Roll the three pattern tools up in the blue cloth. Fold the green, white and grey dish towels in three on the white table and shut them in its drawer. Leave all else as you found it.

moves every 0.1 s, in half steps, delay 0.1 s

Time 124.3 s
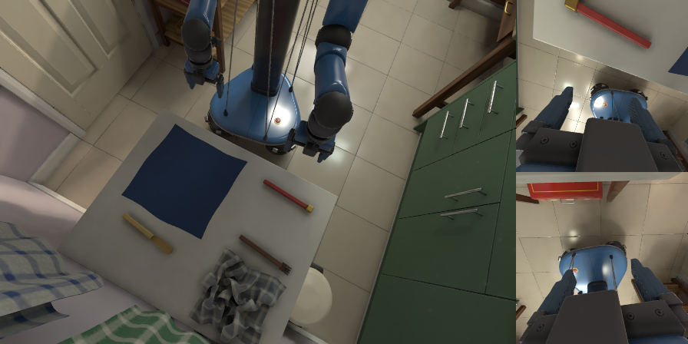C573 R470682380500600500405500531094e471636459 L547662315500600500405500531094e565629389

hold
E502490
E506465
E512433
E516408
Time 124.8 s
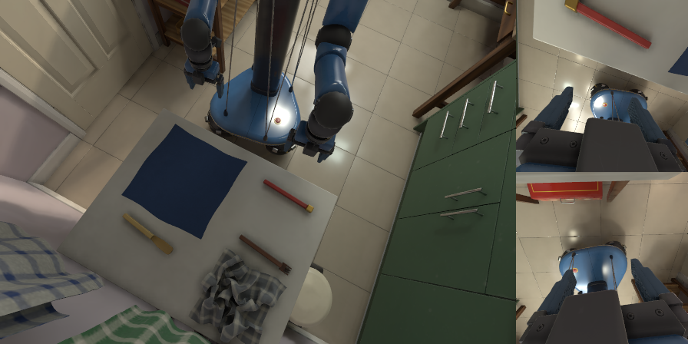C573 R470682380500600500405500531094e471636459 L547662315500600500405500531094e565629389

E517402
E514416
E509446
hold
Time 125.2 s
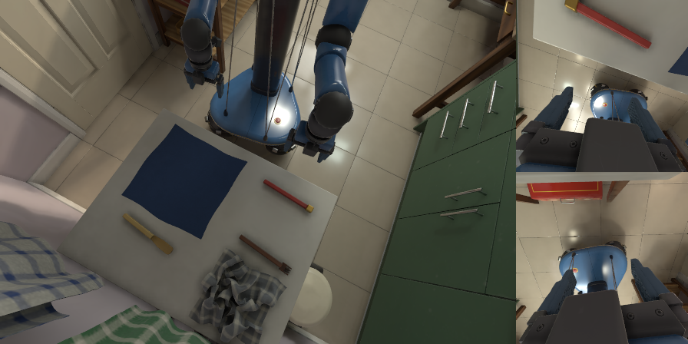C573 R470682381500600500405500531094e471636459 L547662315500600500405500531094e565629389

hold
hold
hold
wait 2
R492492501496494503500 L506500501498506500500
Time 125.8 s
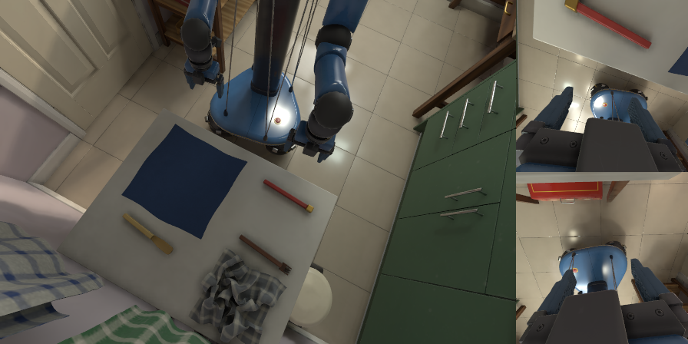C573 R470682380500600500405500531094e471636459 L547662315500600500405500531094e565629389

R484482502494486503493 L510502501494514501493
R476474503491476505500 L516502500490524501500
R470468504487470508488 L522502501488530502488
R466466503485470508500 L524502501488530502500
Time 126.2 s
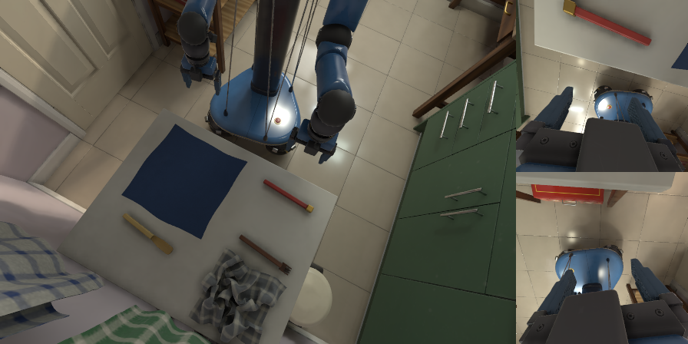C573 R466679381498600495402499521089e471636462 L549663315499600496409501541094e566630391

R463468497487470508494 L522504501488530502487
R456474488491468507500 L522504501488532500500
R444476476493466507494 L522504501490534497494
R432480463495466509500 L520502499491534495500
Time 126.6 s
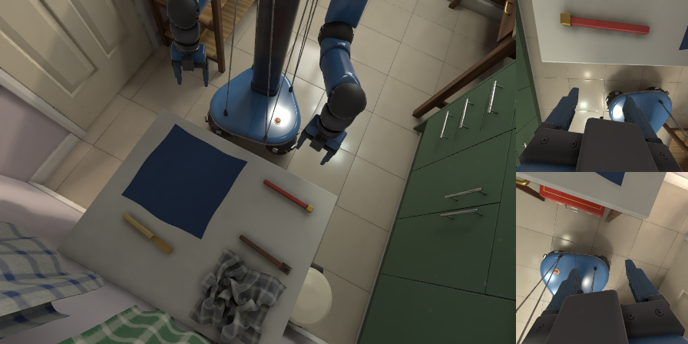C573 R458672380495599485400494497076e472635465 L554663315496599487421505561076e569632397

R427488456497466510495 L518502499493534495495
R425490452497466510500 L520504501493534495500
R424488450499466508494 L520504501493534495494
R425488452499466508500 L518502501491534495500
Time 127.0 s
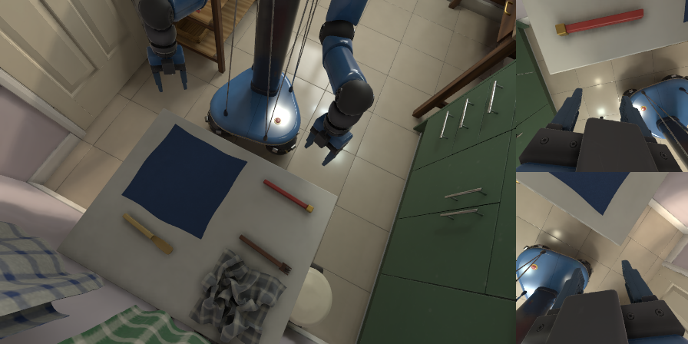C573 R444669372493598481404488474065e470636454 L558664315495598483438511578065e571633400

R425490452497466510494 L518502501491534495494
R425488452497466510500 L518502501493532495500
R427488454497468508497 L518502501493532495497
R440492462499474506500 L516502500493526497500
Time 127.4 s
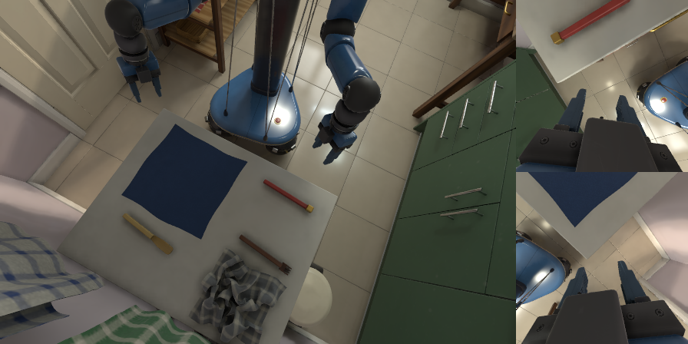C573 R425666360492597477417481447053e463634441 L563665315493597478464518591053e572634403

R458494474499482506500 L510502501495518497500
R480494487499490504500 L506500501498510498500
hold
hold
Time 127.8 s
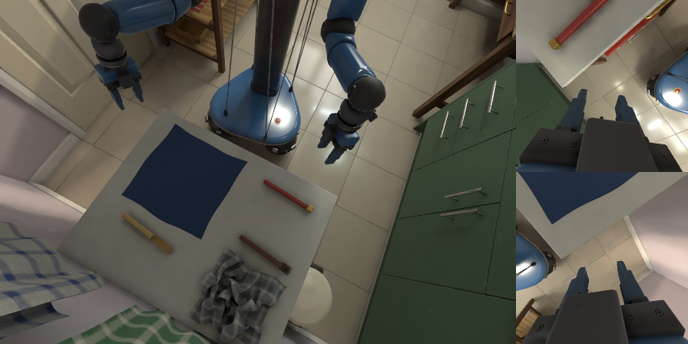C573 R415665354492597475427478436050e458632434 L566665315492597476478522595050e573634405

R500500502
hold
B503502499
B508505497
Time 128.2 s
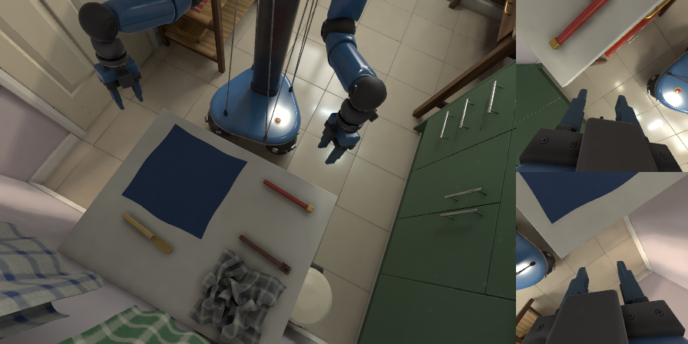C573 R415665354492597475427478436050e458632434 L566665315492597475478522595050e573634405

B514508494
B519511491
B524514490
B528517488
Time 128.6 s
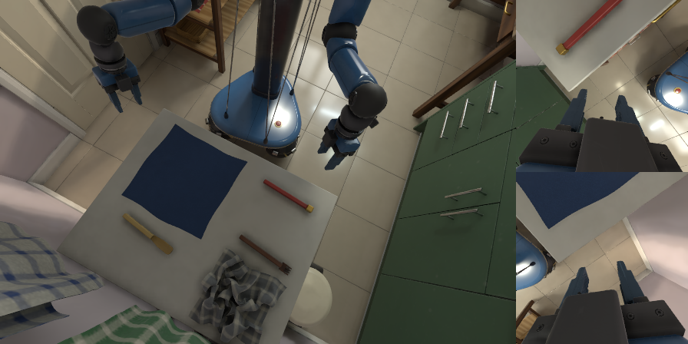C573 R415665350492597475426477437050e459632429 L565665309492597475480523595050e573634398

B532518487
B534519485
B535520485
B536521484
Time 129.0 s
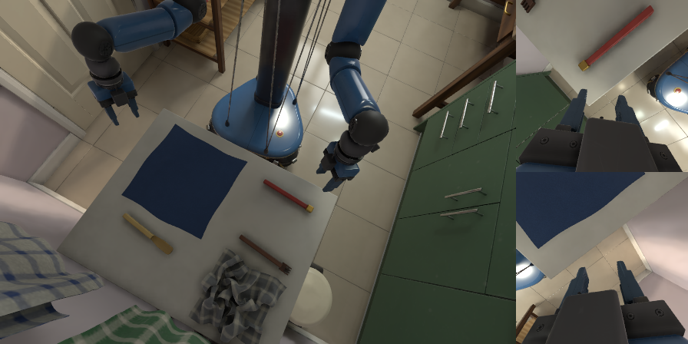C573 R414665340491597476423478440050e461632416 L562665294491597476483522596050e574634381

B536521484
B535520485
B533519486
B530518487
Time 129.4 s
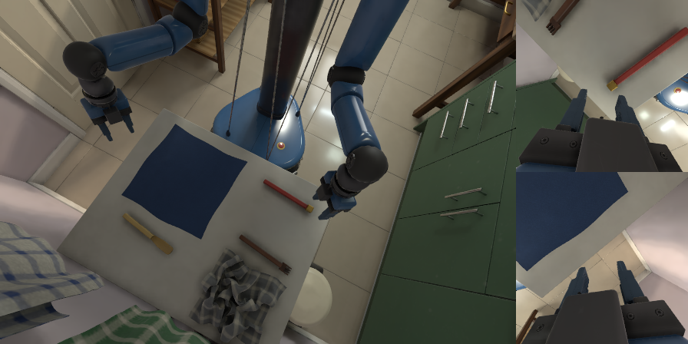C573 R412665326489597476420478444050e463632401 L557665272489597477488522597050e574634360

B527516488
B523513490
B518510492
B512507495
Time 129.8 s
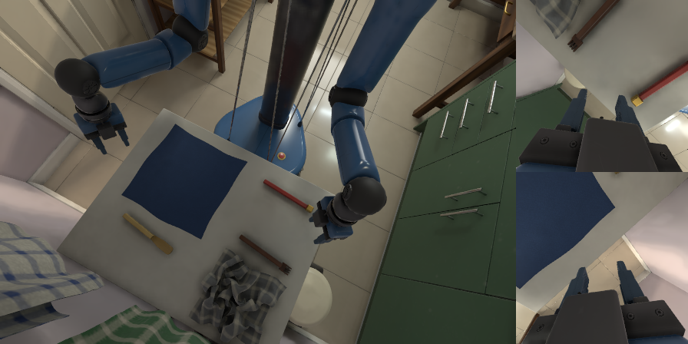C573 R410665316489597477418478447050e464632390 L553665256488597477492522597050e573634345

B507504497
hold
hold
hold
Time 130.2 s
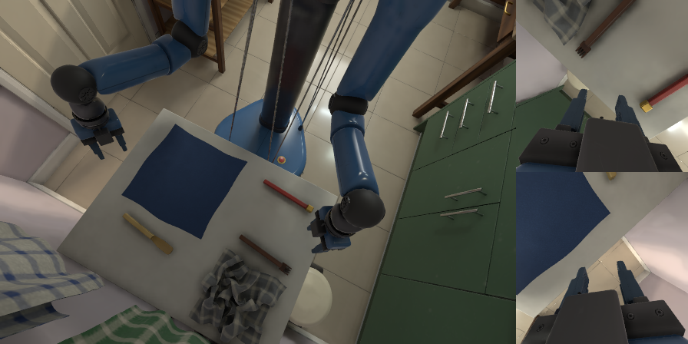C573 R409665313488597477418478448050e464632386 L552665252488597477493522597050e573634340

hold
hold
E500501
E495514
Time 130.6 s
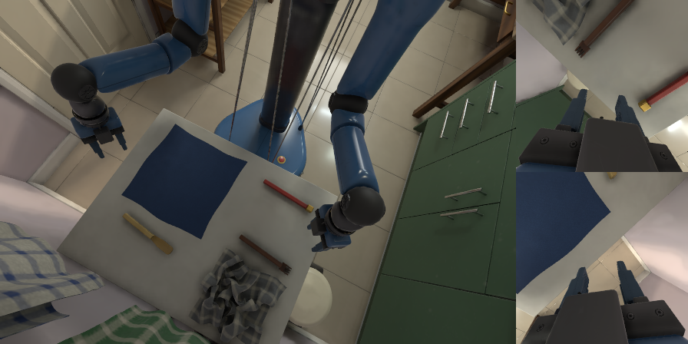C573 R409665314488597477418478448050e464632387 L552665253488597477493522597050e573634340

E486542
E476573
E469594
E468596
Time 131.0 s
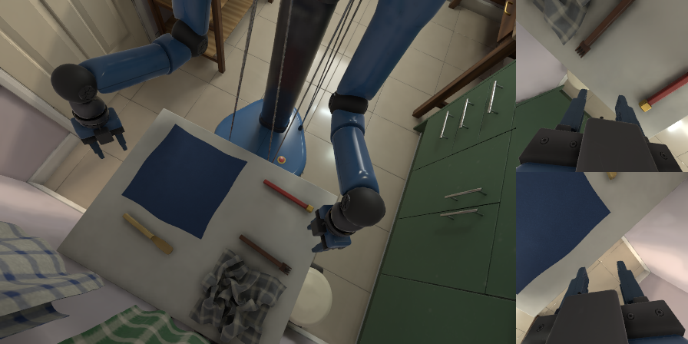C573 R409665314488597477418478448050e464632387 L552665253488597477493522597050e573634340

E475576
hold
hold
hold
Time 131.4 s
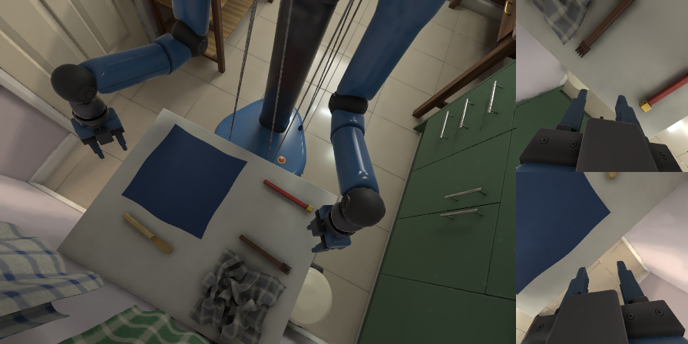C573 R409665314488597477418478448050e464632387 L552665252488597477493522597050e573634340

hold
hold
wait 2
R509502482502496499500 L495502494502506499500
R519504461504492500497 L487506487504514496500
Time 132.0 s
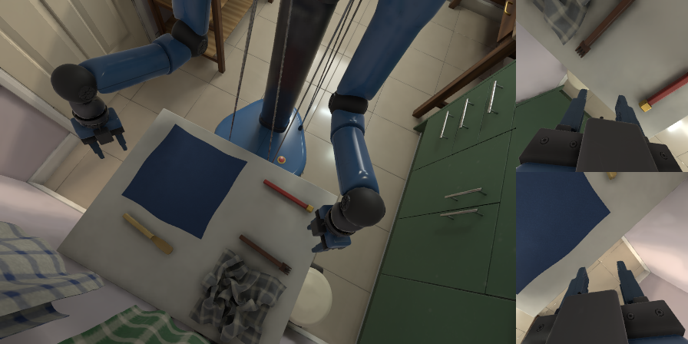C573 R409665314488597477418478448050e464632387 L552665252488597477493522597050e573634340

R528508441505488502500 L478512480507522492500
R536512426506484499500 L475514472509530491497
R542512418506482499500 L472514471509532491500
R542510418507482501500 L472514471507532492500
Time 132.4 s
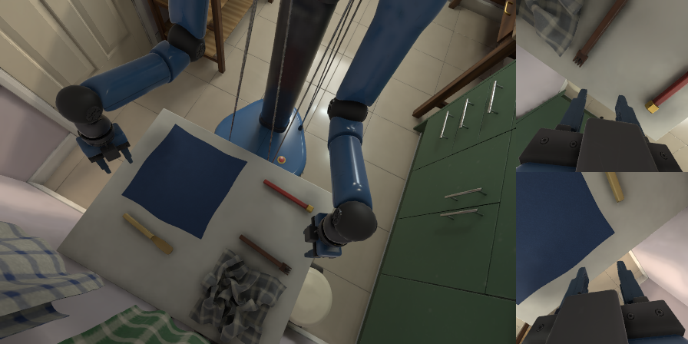C573 R415667302490598480423480440050e462630379 L548667248490598484510517598050e570632333

R540510419507484501496 L472514471507530492500
R540510419506484499495 L473512473509530491500
R540512419506482499500 L475512472509532491500
R538512420506482499500 L474514471509532491497
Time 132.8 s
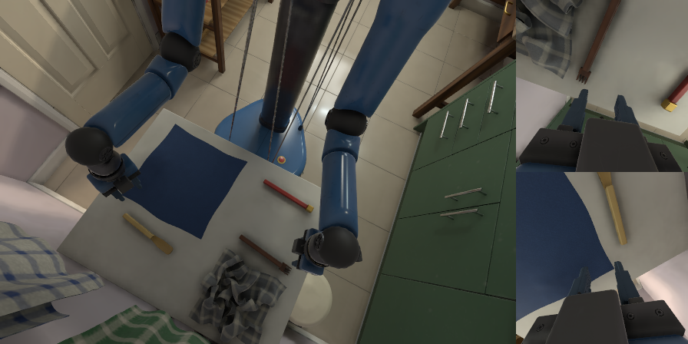C573 R424670283493599485431484429042e461623364 L541671242494600492534509593047e566628322

R538514420506484499500 L474516471507528492500
R534518425504486500500 L477518471505524493500
R520524443503492501500 L482522478504516496500
R508528462500498500497 L489522483
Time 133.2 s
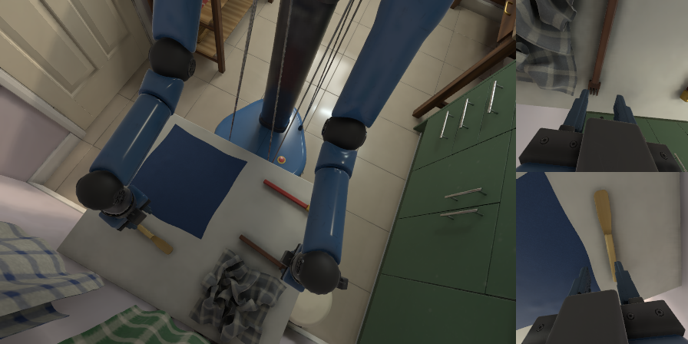C573 R432673267495599489440488421042e460612348 L536674236499600499553501585044e561622312

R502518481497500499497 L496512493
R500504496498500501497
hold
R499498503500500500500
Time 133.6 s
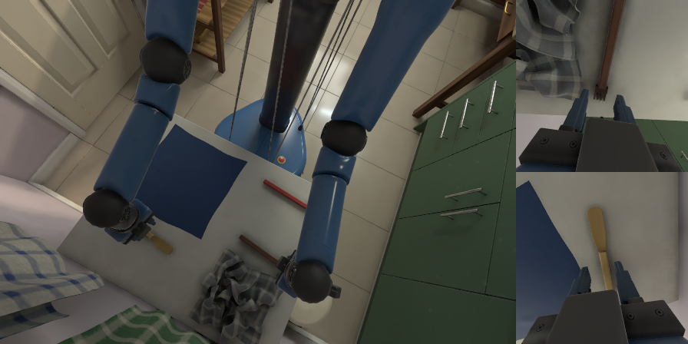C573 R433677260495599489442488420042e460606342 L534678233500600501557499582044e559620309

L500500500
R500500500
hold
hold
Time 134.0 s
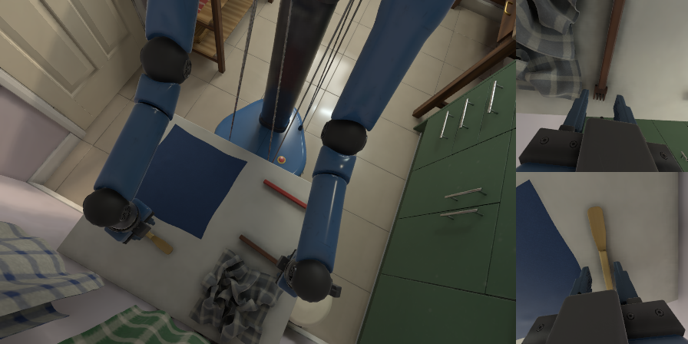C573 R433677260494599489442488420039e460606342 L534678233500600500557500582044e560620309

hold
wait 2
R501498502
L501498502
R499500503
